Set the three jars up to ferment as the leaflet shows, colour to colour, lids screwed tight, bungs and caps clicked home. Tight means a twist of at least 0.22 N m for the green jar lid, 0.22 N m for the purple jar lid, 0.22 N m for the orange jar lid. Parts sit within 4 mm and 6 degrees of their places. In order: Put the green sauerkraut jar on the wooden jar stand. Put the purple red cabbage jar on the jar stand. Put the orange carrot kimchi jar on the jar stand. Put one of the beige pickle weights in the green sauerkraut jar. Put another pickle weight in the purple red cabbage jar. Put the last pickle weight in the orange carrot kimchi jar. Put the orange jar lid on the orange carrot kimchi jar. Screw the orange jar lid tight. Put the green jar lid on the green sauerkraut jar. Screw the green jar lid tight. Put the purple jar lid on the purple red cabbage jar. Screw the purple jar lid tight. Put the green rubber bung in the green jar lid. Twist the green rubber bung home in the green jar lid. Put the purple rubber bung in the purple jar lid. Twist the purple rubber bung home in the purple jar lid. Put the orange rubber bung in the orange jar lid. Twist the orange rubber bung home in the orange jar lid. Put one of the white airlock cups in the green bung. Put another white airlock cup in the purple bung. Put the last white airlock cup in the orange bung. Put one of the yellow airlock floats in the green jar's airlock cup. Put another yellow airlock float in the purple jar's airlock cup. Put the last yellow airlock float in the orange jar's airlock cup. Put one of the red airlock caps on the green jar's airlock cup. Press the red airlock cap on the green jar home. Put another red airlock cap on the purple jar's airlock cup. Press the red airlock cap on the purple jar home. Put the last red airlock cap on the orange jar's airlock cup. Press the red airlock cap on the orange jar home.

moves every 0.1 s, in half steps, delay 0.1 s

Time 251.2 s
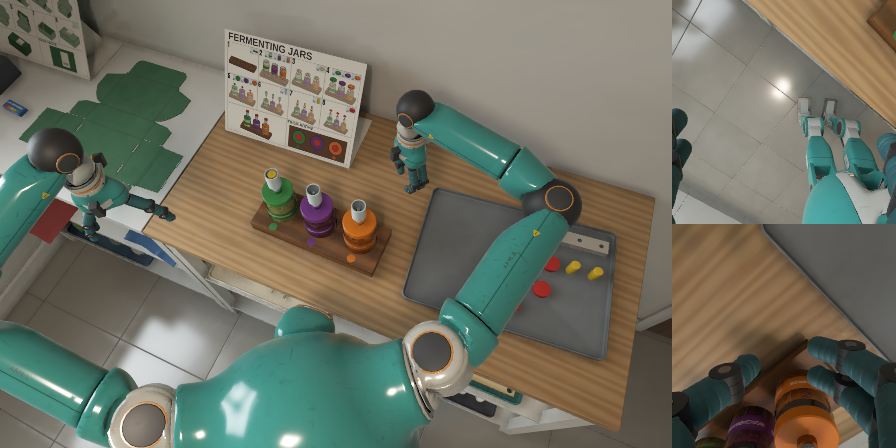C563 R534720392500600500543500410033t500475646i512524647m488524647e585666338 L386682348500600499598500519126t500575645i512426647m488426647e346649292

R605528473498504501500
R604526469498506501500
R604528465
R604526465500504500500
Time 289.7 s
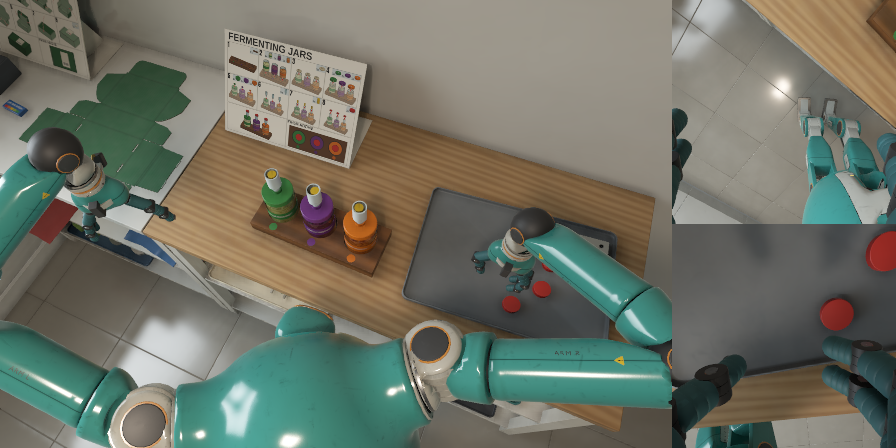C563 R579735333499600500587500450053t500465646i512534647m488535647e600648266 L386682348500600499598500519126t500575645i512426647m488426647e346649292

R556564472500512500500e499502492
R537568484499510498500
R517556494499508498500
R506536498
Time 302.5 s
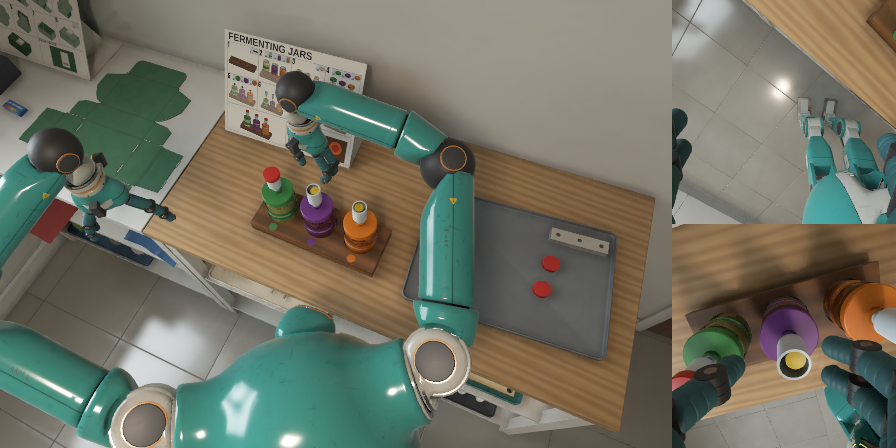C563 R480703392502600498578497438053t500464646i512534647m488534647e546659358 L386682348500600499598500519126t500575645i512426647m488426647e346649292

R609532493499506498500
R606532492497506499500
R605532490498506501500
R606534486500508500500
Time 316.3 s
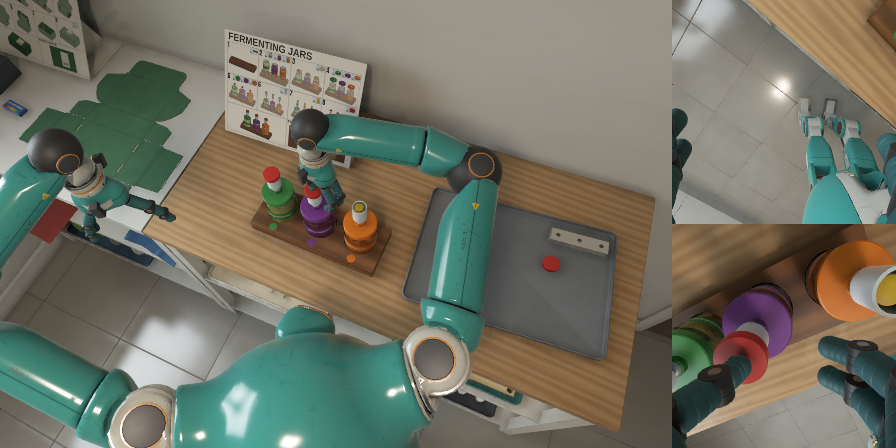C563 R478710379498600502567503426046t500469644i512532646m488531646e549661357 L386682348500600499598500519126t500575645i512426647m488426647e346649292

hold
R504522499t500497503
R504516499t500493503i500503500m500503500
R501492502491500493500t500492503
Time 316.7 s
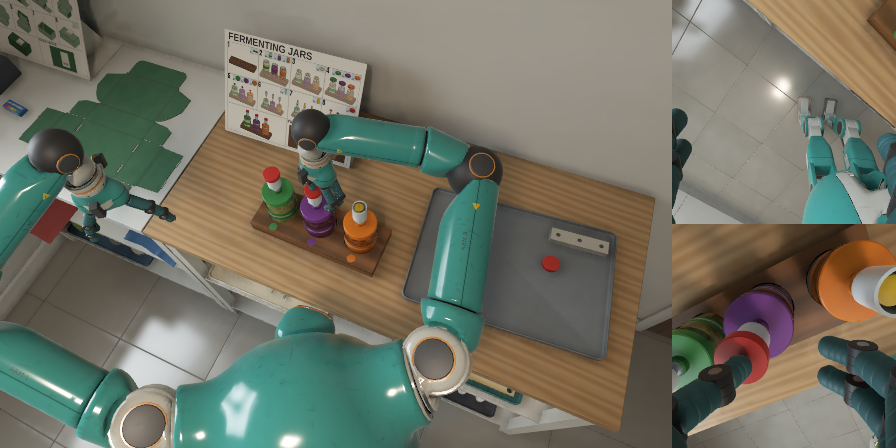C563 R478710379498600502567503426047t500468645i512532646m488532646e550661357 L386682348500600499598500519126t500575645i512426647m488426647e346649292

R503464503490502491500
R527444498t500495501
R560442490497504497500t500501499
R588480484497506499500t500503498
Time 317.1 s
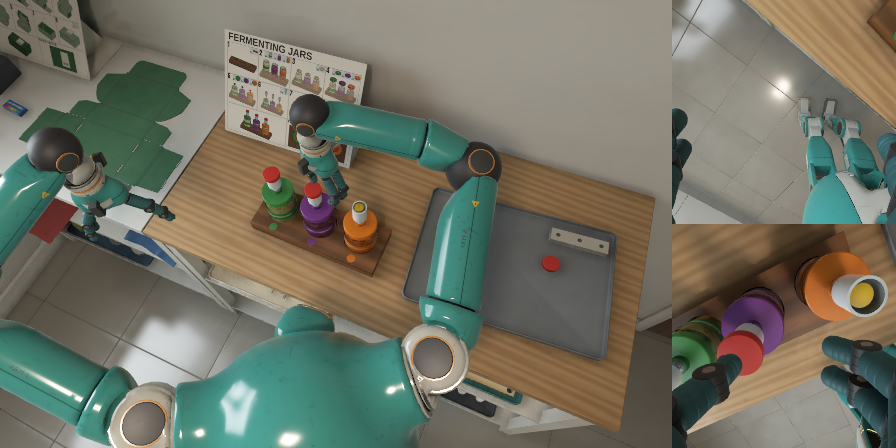C563 R484700378502600498566497425056t500461647i512534646m488534646e552657355 L386681348500600500598500519126t500575645i512426647m488426647e346649292

R598518482499506498500e591502463
R604538482499506498500
R602536482
R602536482498504501500
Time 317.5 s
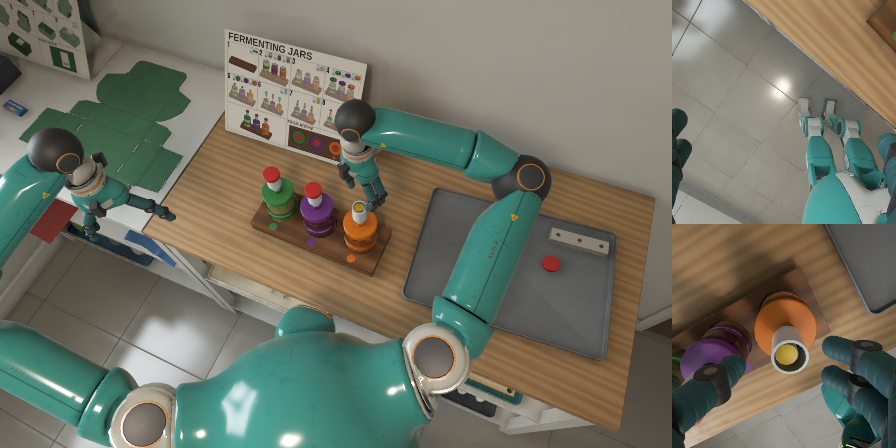C563 R506706374502600498563497422053t500464645i512534646m488534646e572659346 L386682348500600499598500519126t500575645i512426647m488426647e346649292

R602538481498506501500
R604540480500506500500
R604538482500506500500
R602538482500506500500
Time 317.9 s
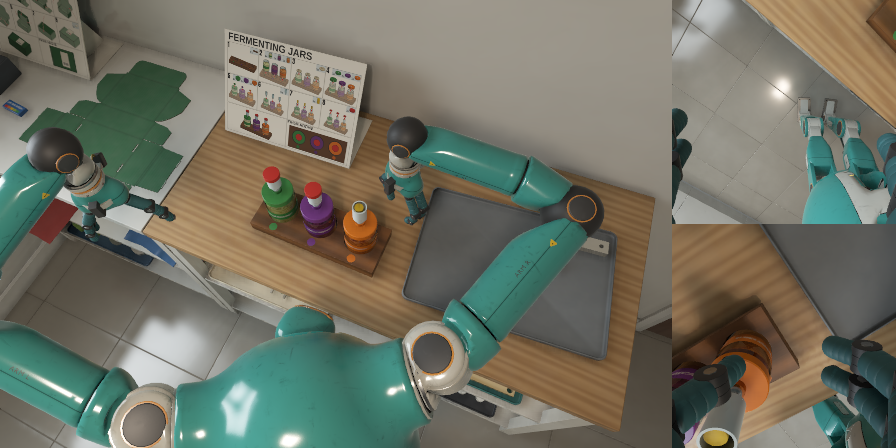C563 R528714370501600498559498419053t500464645i512534646m488534646e590662331 L386682348500600499598500519126t500575645i512426647m488426647e346649292

R602538481497506499500
R602538481497504499500
R604538482500504500500
R602538482500506500500
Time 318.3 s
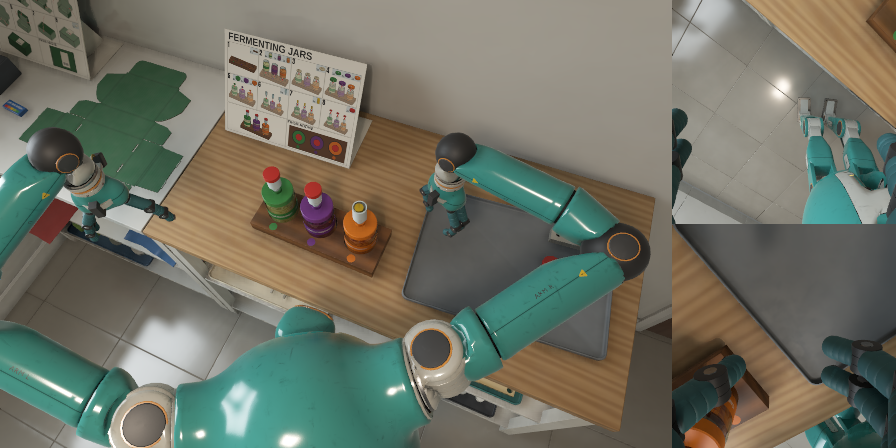C563 R550722366502600498556497417053t500464645i512534646m488534646e600661313 L386682348500600499598500519126t500575645i512426647m488426647e346649292

R602538481500506500500
R602538481500506500500
R602538481500506500500
R602538482500506500500
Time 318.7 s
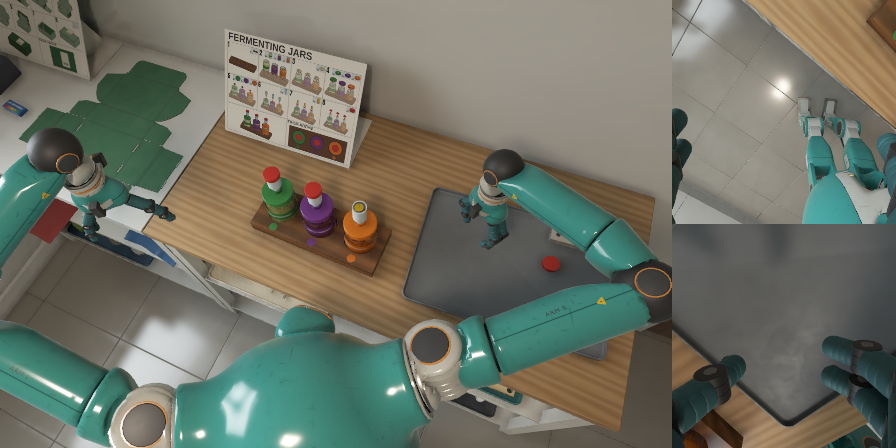C563 R572730362501600497553497415053t500464645i512534646m488534646e604658298 L386682348500600499598500519126t500575645i512426647m488426647e346649292

R602538482502506499500
R602536482501506497500e505494462
R602536481499504498500e504500471
R602538482500504500500
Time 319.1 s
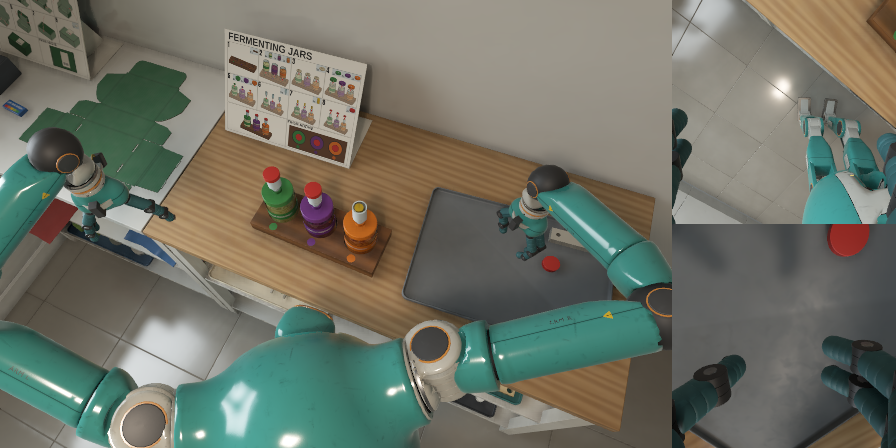C563 R595738358502600498549497413053t500464645i512534646m488534646e605656289 L386681348500600500598500519126t500575645i512426647m488426647e346649292

R602540481500506500500
R594532483502506499500
R582530484
R560522488499504498500
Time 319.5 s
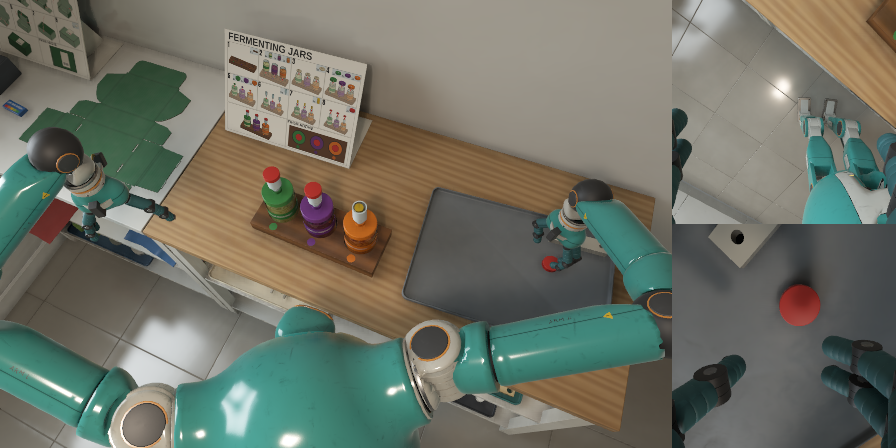C563 R615745354501600498546497411053t500464645i512534646m488534646e605656288 L386682348500600500598500519126t500575645i512426647m488426647e346649292

R538514494
R518506497
hold
R500500500
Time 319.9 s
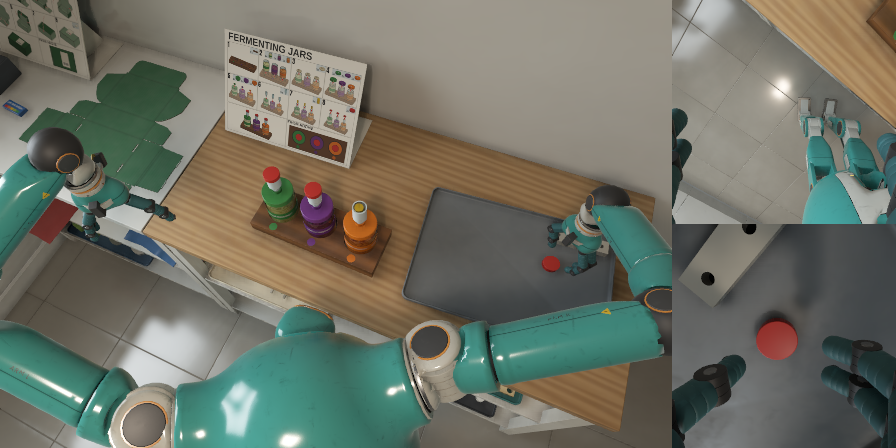C563 R620747353502600497545497411053t500464645i512534646m488534646e605656289 L386682348500600499598500519126t500575645i512426647m488426647e346649292

hold
R498504501
R495514504t500507499i500495500m500495500
R494524507t500502500i500498500m500498500
R496532506t500510498i500492499m500492499
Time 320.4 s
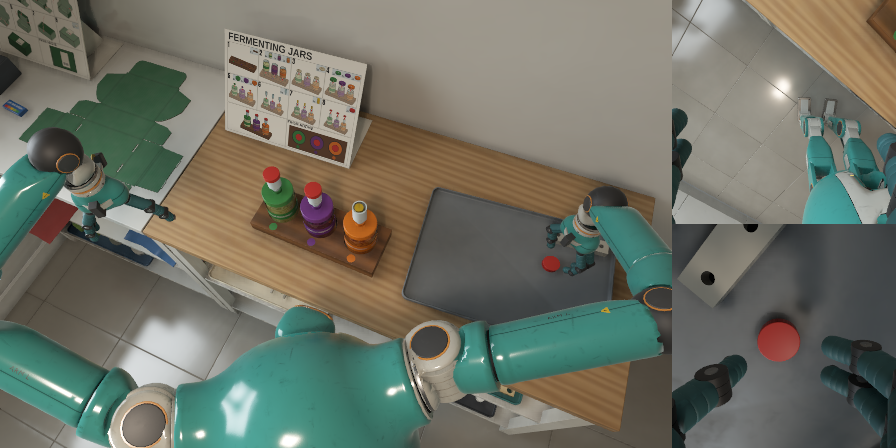C563 R619750353502600497545497411047t500468645i512532646m488532646e605657290 L386682348500600499598500519126t500575645i512426647m488426647e346649292

R497538503t500499500i500501500m500501500
R498540501i500501500
R500538500t500496501m500503501
R500528500
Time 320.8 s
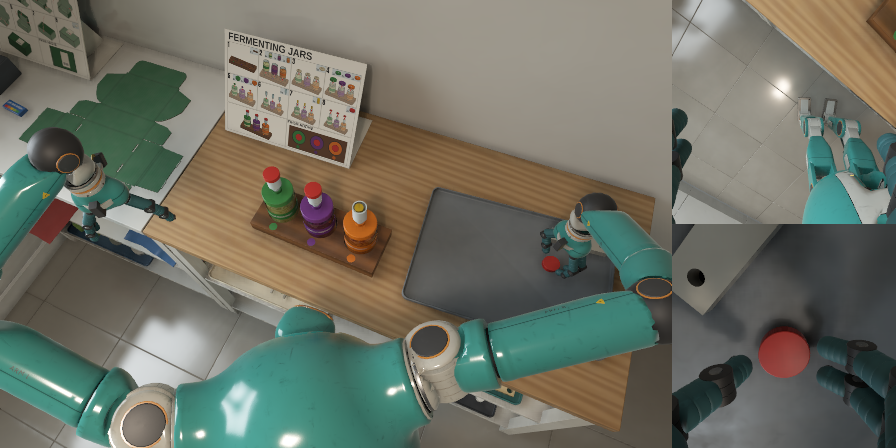C563 R619758354502600497545497411047t500468645i512531646m488532646e605659294 L386682348500600499598500519126t500575645i512426647m488426647e346649292

R500520500
hold
hold
R499502498t500504500i500496500m500496500
Rm500495500
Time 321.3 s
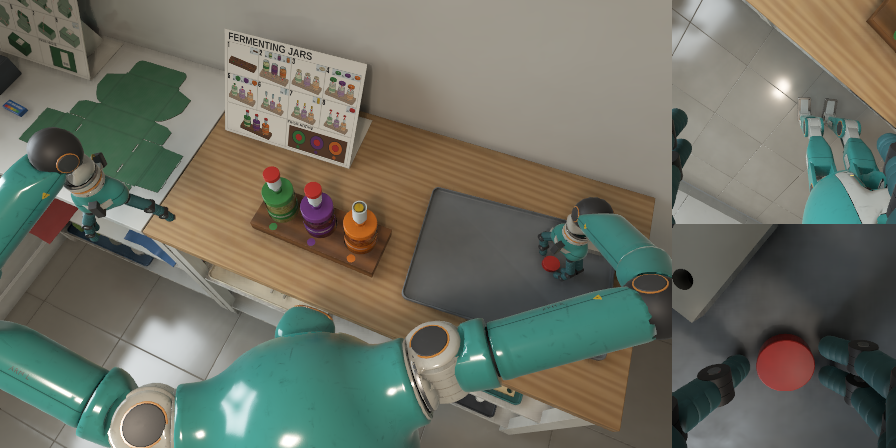C563 R619760354502600498545497411048t500467645i512532646m488532647e605660295 L386682348500600499598500519126t500575645i512426647m488426647e346649292

Ri500496500m500495500
Rt500504500i500496500m500495500
Rt500504500i500496500m500495500
Rt500504500i500496500
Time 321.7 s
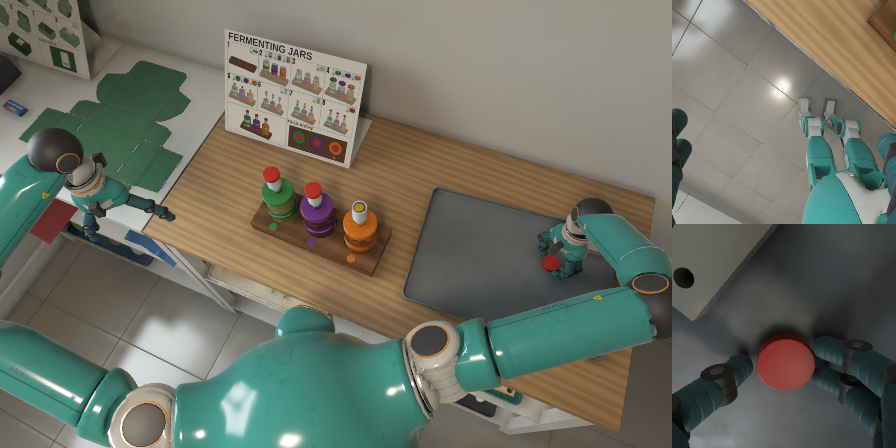C563 R619760354502600498545497411040t500470645i512527646m488526647e605660295 L386682348500600499598500519126t500575645i512426647m488426647e346649292

Rt500505500m500498500
hold
Rt500513496i500492498m500490497
Rt500525490i500482494m500480493
Rt500530487i500477492m500475491
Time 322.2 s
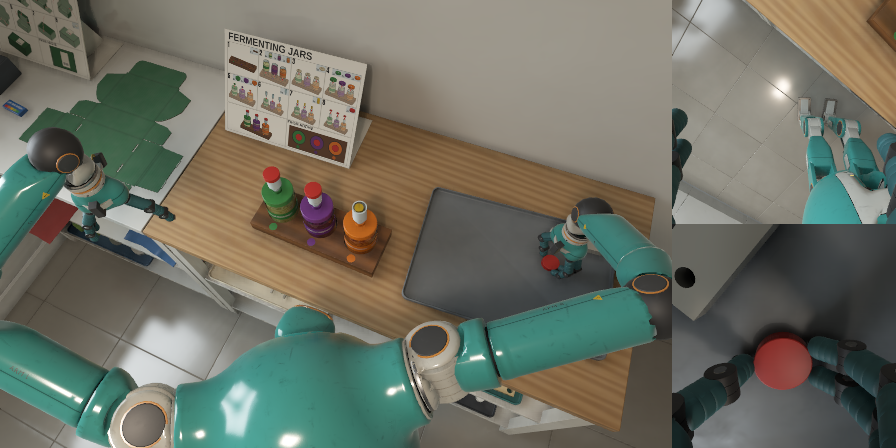C563 R619760354502600498545497411034t500473645i512524646m488523646e605660295 L386682348500600499598500519126t500575645i512426647m488426647e346649292

Rt500526489i500480493m500478492
Rt500525491
Rt500523492i500481494m500481494
Rt500522492i500482494
R501498502t500521493i500483495m500482494
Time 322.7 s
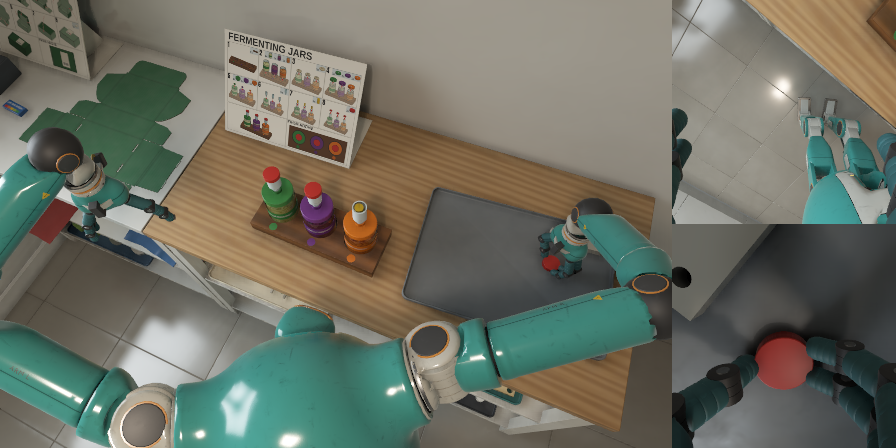C563 R619761354502600497545497411032t500474644i512523646m488522646e605660295 L386682348500600499598500519126t500575645i512426647m488426647e346649292

R501484502503500503500t500520493i500484495m500483494
R496464501506498504500
R474444504503496503500t500519494i500485495m500484495
R445436508501494502500
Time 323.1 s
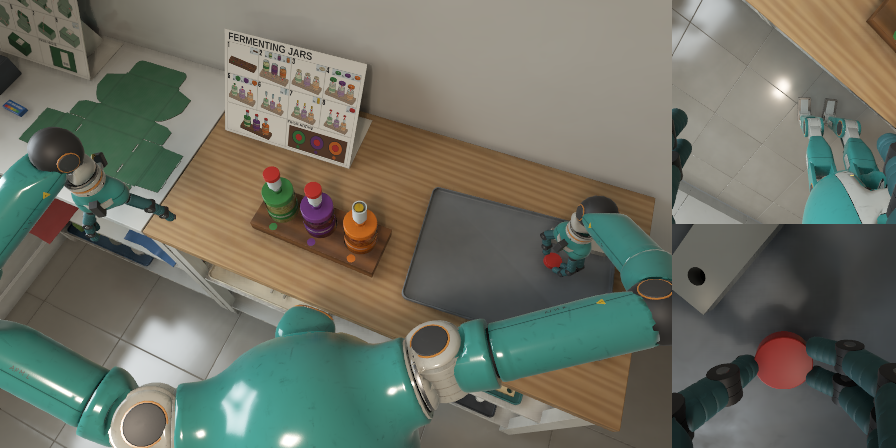C563 R617754354500600500546500411032t500474645i512523646m488522646e605657291 L386682348500600499598500519126t500575645i512426647m488426647e346649292

R423442510500494500500t500518494
R409450513500494500500i500486496m500485495e501498487
R405458515500494500500
R405458515500492500500
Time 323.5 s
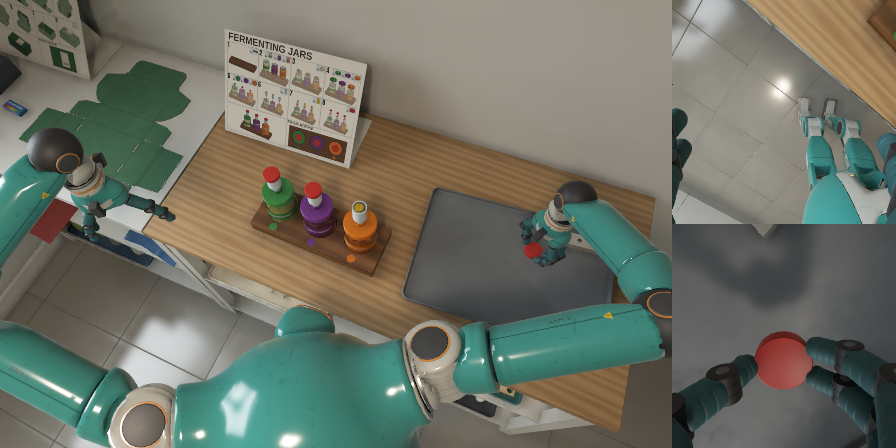C563 R598742357500600501550501414032t500473645i512523646m488522646e605656288 L386681348500600500598500519126t500575645i512426647m488426647e346649292

R404460513498492501500
R403458515498494501500
R405458515498494501500
R405458515500492500500
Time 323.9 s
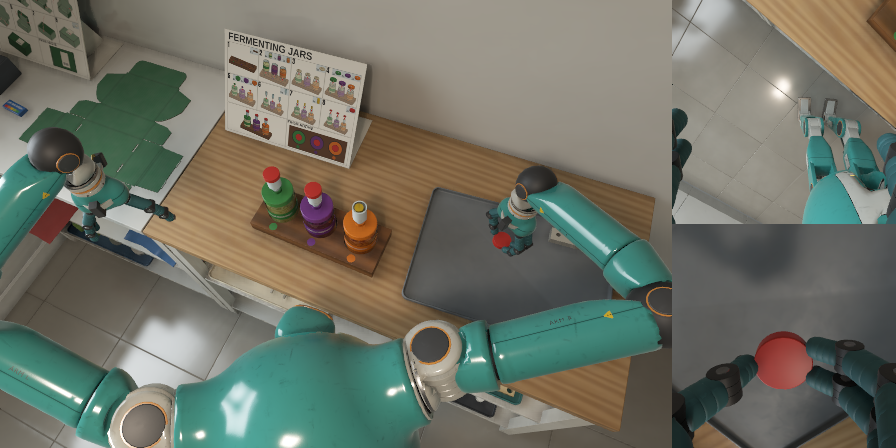C563 R578733360501600500555500416032t500473645i512523646m488522646e604657293 L386682348500600499598500519126t500575645i512426647m488426647e346649292

R405458515501492502500
R405458515501494502500
R405458515498494501500
R405458515498492501500
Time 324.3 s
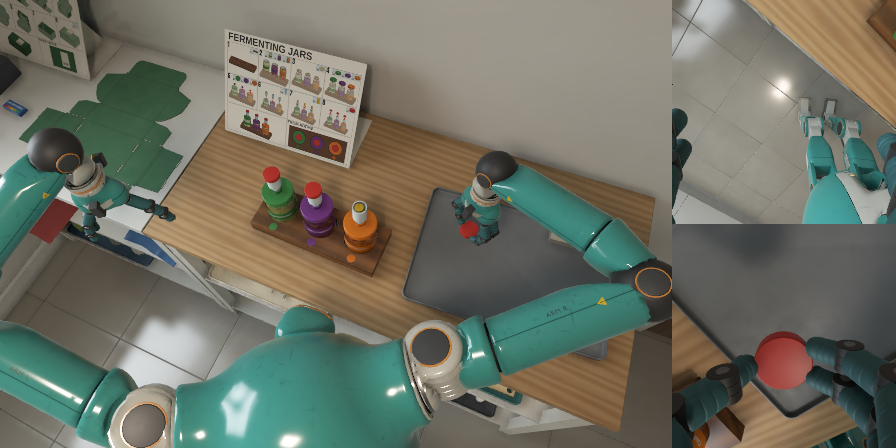C563 R557724364500600500559500419032t500473645i512523646m488522646e603659305 L386682348500600499598500519126t500575645i512426647m488426647e346649292

R402460514500492500500
R404460513500494500500e466506579
R405458515500494500500e456498581
R405458515500492500500
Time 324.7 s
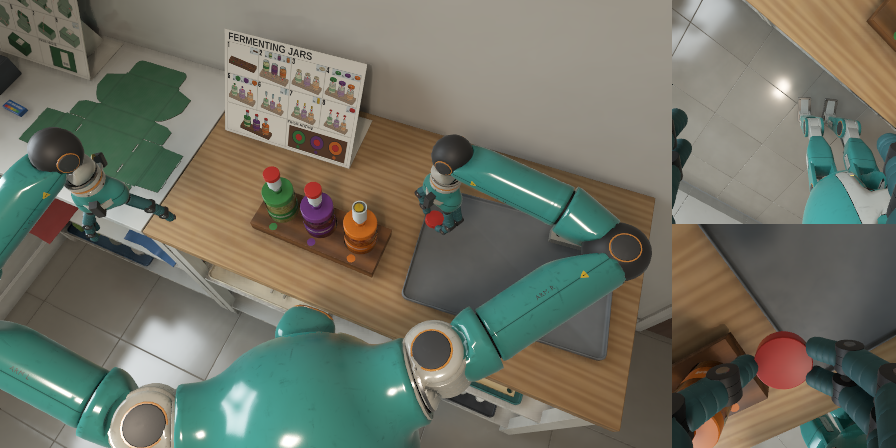C563 R536715367500600500563500422032t500473645i512523646m488522646e596661322 L386682348500600499598500519126t500575645i512426647m488426647e346649292

R405458515500492500500
R405458515500494500500
R403458515500494500500
R405460515501494502500
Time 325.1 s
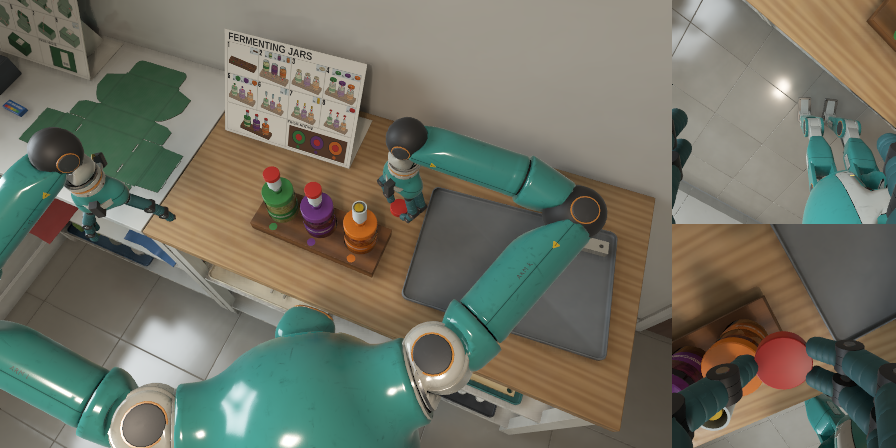C563 R516706370501600500567500426032t500473645i512523646m488522646e582659339 L386682348500600499598500519126t500575645i512426647m488426647e346649292

R415464513501494502500t500517495
R427470511500494500500e436482539
R452490508
R475508503
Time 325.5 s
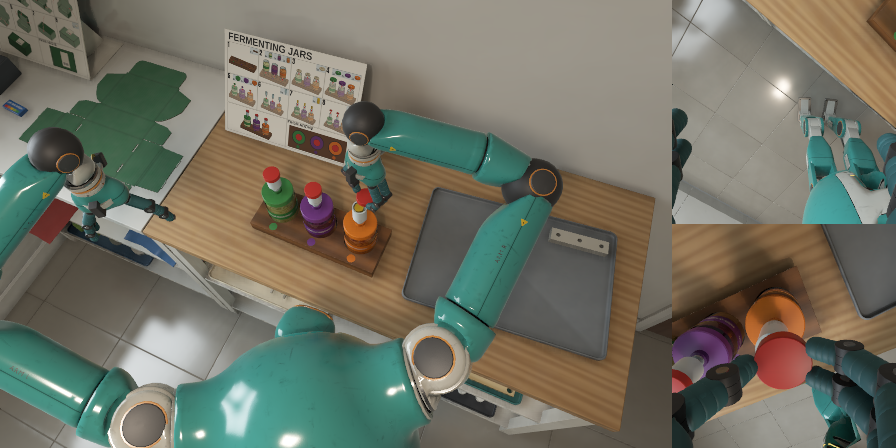C563 R500700372500600500570500428032t500473645i512523646m488522646e569657347 L386682348500600499598500519126t500575645i512426647m488426647e346649292

R492514501
Ri500487496m500487496
hold
hold
R499510496508500503500t500517495
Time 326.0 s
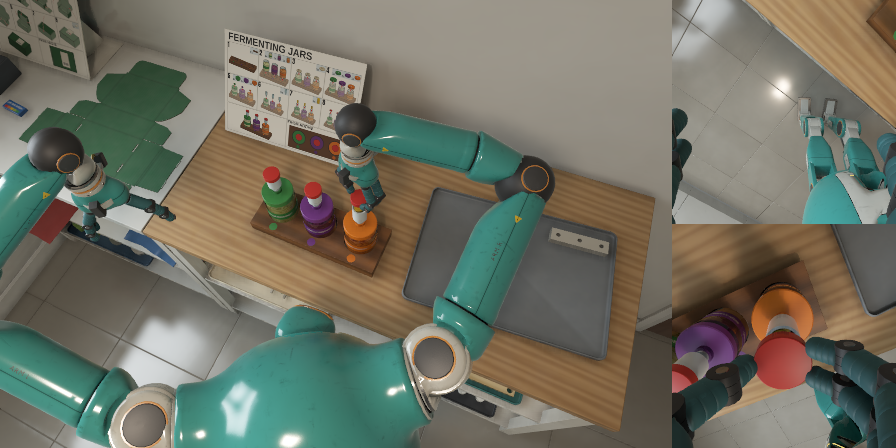C563 R499702372500600500570500428032t500473645i512523646m488522646e568657348 L386682348500600499598500519126t500575645i512426647m488426647e346649292

R500520494515500505500
R501524491520500507500
R502522493519500510500
R503518497512500508500
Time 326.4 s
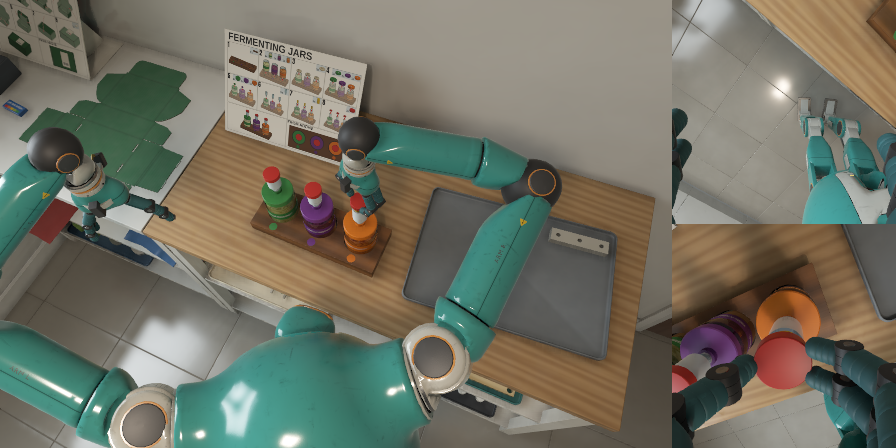C563 R499706371496599511569511429032t500473645i512522646m488522646e573659345 L386682348500600499598500519126t500575645i512426647m488426647e346649292

R502516499
R500514500
R500510500
R500506500
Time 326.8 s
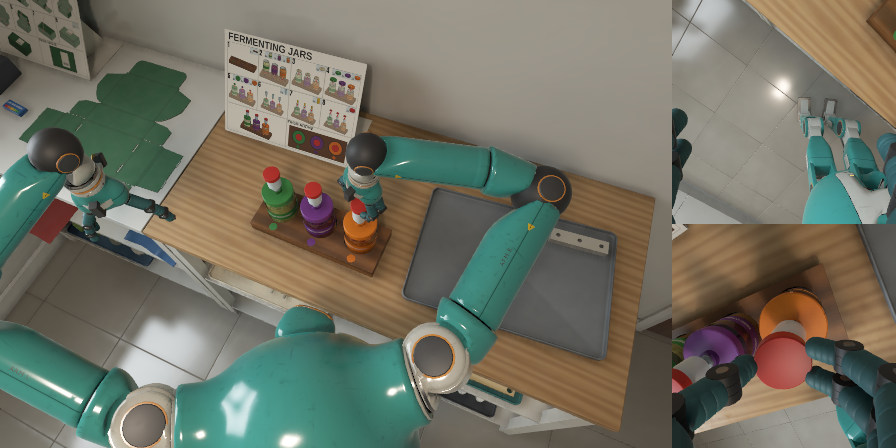C563 R499709371493599514569515429032t500473645i512522646m488522646e575660345 L386682348500600499598500519126t500575645i512426647m488426647e346649292

R501504502
R499504503
R498502505
R499502503
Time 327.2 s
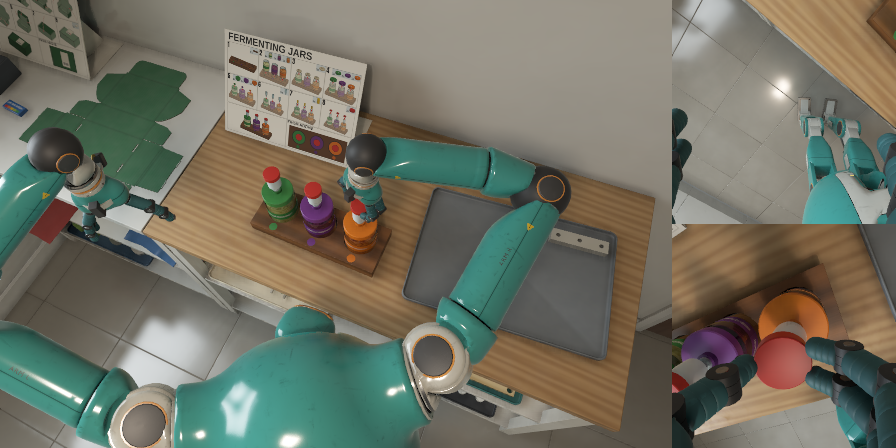C563 R499710372493599514569515429032t500473645i512522646m488522646e574660345 L386682348500600499598500519126t500575645i512426647m488426647e346649292

R501504502
R501504502495500498500
R499504503488500496500
R497504503482500492500
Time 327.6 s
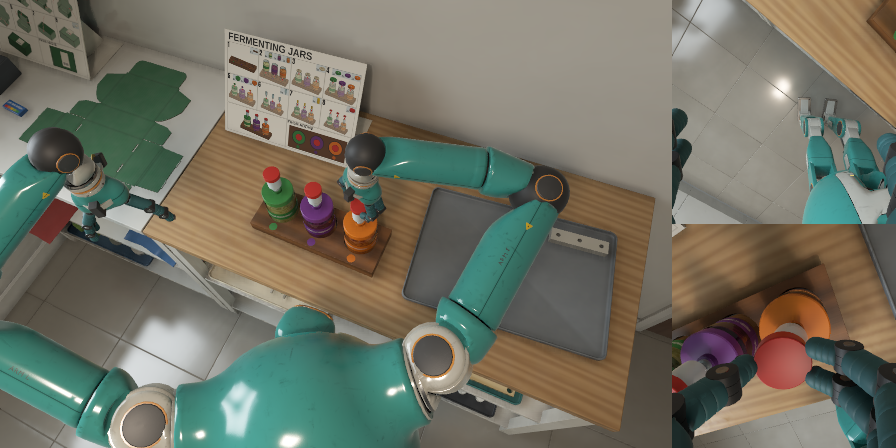C563 R499711372494599512569512429032t500473645i512522646m488522646e573661346 L386682348500600499598500519126t500575645i512426647m488426647e346649292

R497506503479500489500
hold
R500502500495500498500
hold
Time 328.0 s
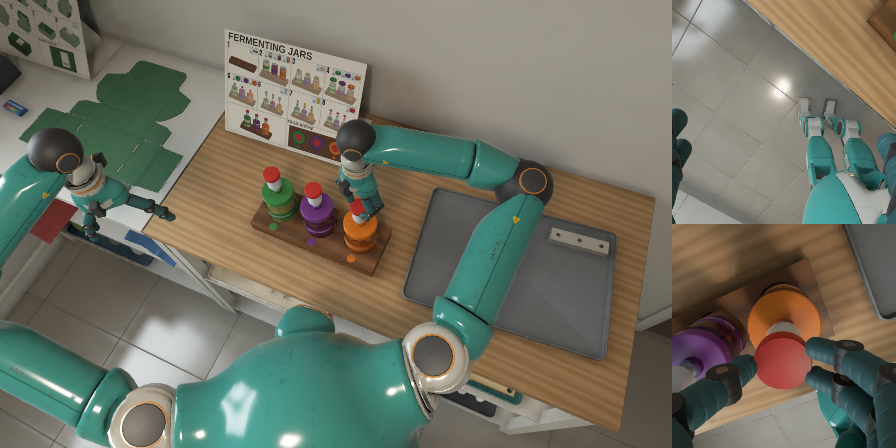C563 R499712372500600500569500428032t500473645i512522646m488522646e569662349 L386682348500600499598500519126t500575645i512426647m488426647e346649292

hold
hold
Rt500513496i500491497m500490497
Rt500504499i500497499m500497499
Rt500499500i500501500m500501500
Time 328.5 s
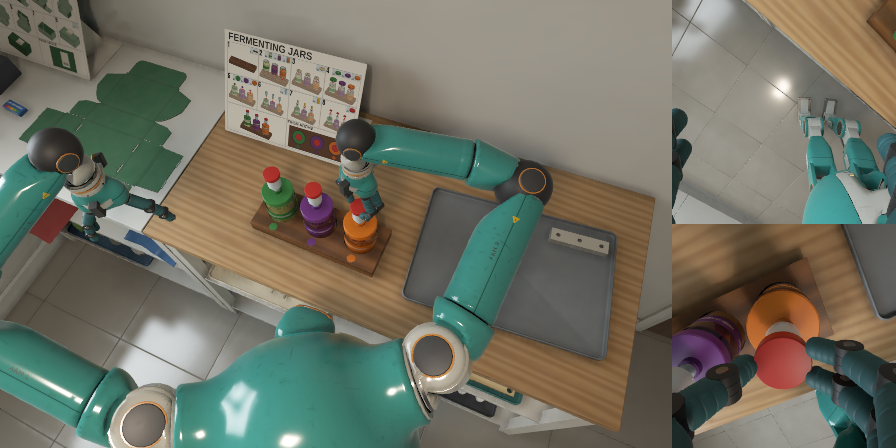C563 R499712372500600500569500428035t500472645i512523646m488523646e569662349 L386682348500600499598500519126t500575645i512426647m488426647e346649292

Rt500498500i500502500m500502500
Rt500497500i500503500m500503500
Rt500496500i500504500m500504500
Rt500495500i500507500m500507500
Rt500498500i500505500
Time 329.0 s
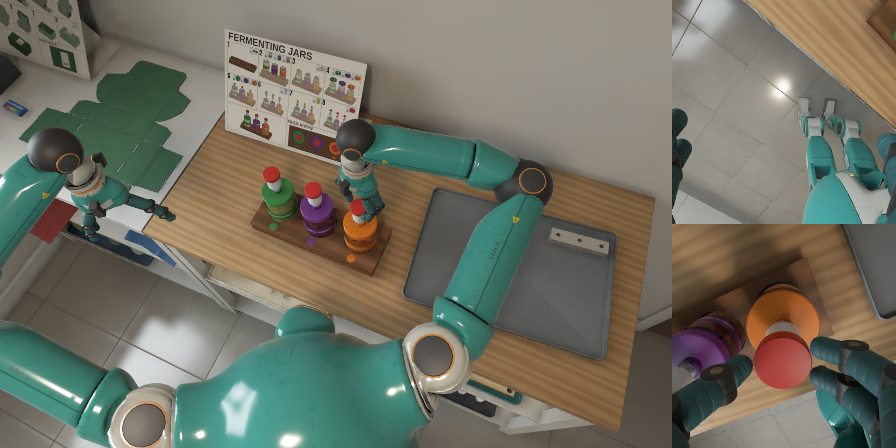C563 R499712372500600500569500428043t500468645i512528646m488527646e569662349 L386682348500600499598500519126t500575645i512426647m488426647e346649292

hold
hold
R500498500i500501500
R500488500
R501478497
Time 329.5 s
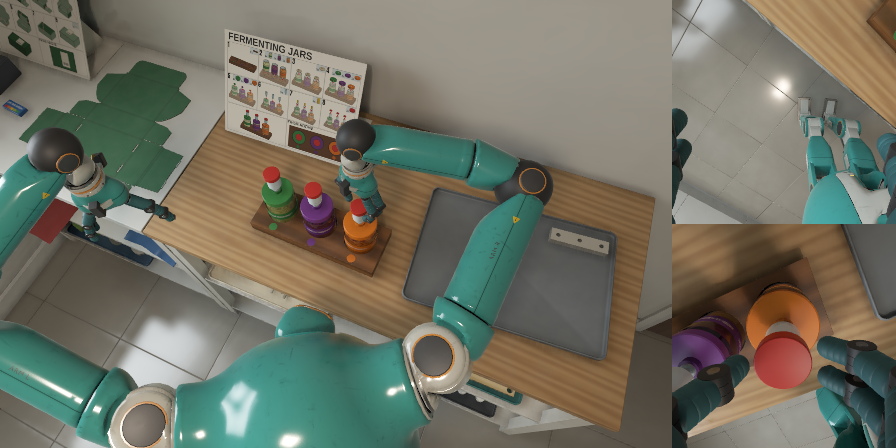C563 R499711372500600500569500428047t500467645i512531646m488531646e569661349 L386682348500600499598500519126t500575645i512426647m488426647e346649292

R512480487
R524488478
R531496473
R528500477
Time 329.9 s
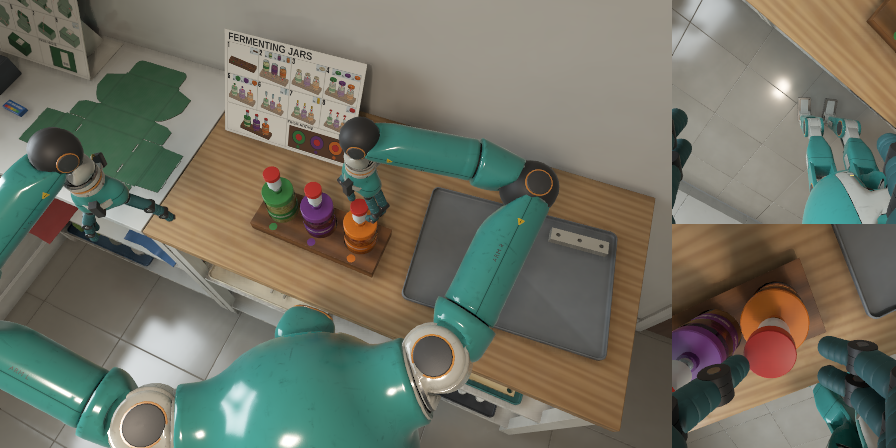C563 R502708369500600500569500428047t500467645i512531646m488532646e573660346 L386682348500600499598500519126t500575645i512426647m488426647e346649292

R516508485
R504514494
R500518500
R500520500
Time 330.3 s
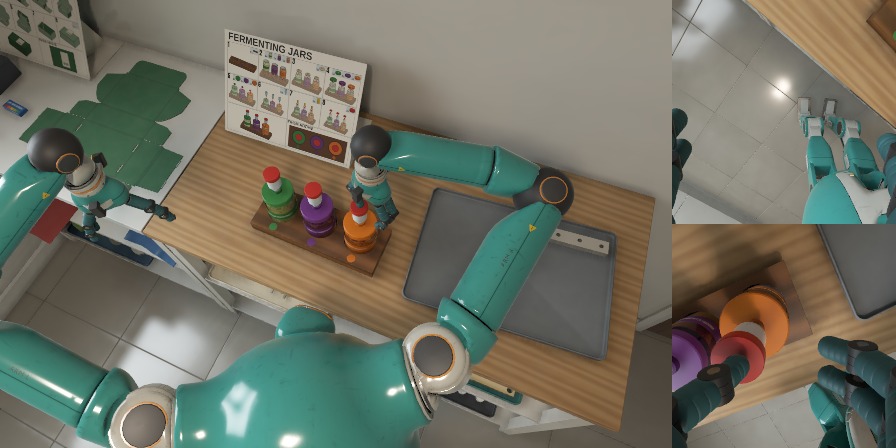C563 R505709366499600500569501428047t500468645i512531646m488532646e576660344 L386682348500600499598500519126t500575645i512426647m488426647e346649292

R502522499t500499501
R502524499
Rt500498502
hold
